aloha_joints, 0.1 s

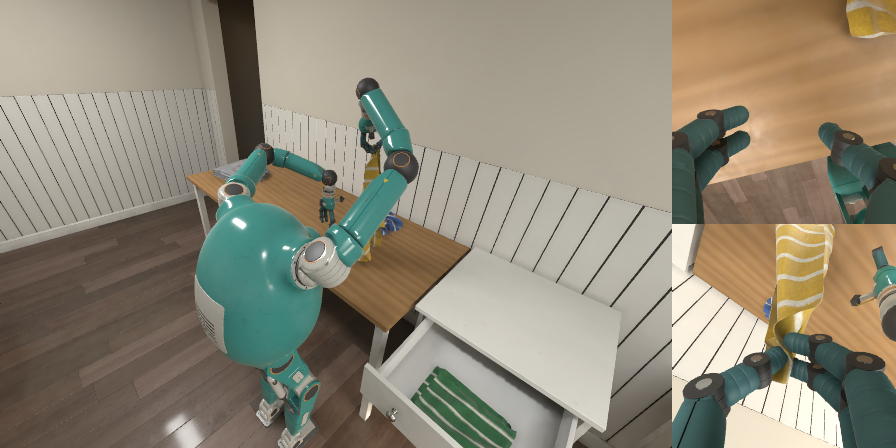R joints 129 36 -61 66 94 -104 -71, 493 1 1361, 45 10 -89, -62 75 -23, 0, tips 0 -6 142, 12 8 145, -12 7 145. L joints 99 63 -94 104 -79 73 -51, 450 194 957, 0 0 -100, -35 -94 0, 56, tips 0 37 145, 12 -36 147, -12 -36 147. Torso joints 487. Base. Camera -372 -624 1666, 63 58 -52, 70 -71 5
[1.736, 1.095, -1.632, 1.815, -1.387, 1.282, -0.896, 0.44, 0.000, 0.037, 0.145, 0.012, -0.036, 0.147, -0.012, -0.036, 0.147, 2.252, 0.634, -1.060, 1.144, 1.639, -1.812, -1.240, 0.00, 0.000, -0.006, 0.142, 0.012, 0.008, 0.145, -0.012, 0.007, 0.145, 0.487, 0.000, 0.000, 0.000]

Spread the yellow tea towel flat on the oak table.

[1.733, 1.092, -1.633, 1.812, -1.387, 1.281, -0.897, 0.45, 0.000, 0.037, 0.145, 0.012, -0.036, 0.147, -0.012, -0.036, 0.147, 2.257, 0.629, -1.073, 1.155, 1.657, -1.789, -1.372, 0.00, 0.000, 0.000, 0.140, 0.012, 0.002, 0.142, -0.012, 0.002, 0.142, 0.488, 0.000, 0.000, 0.000]
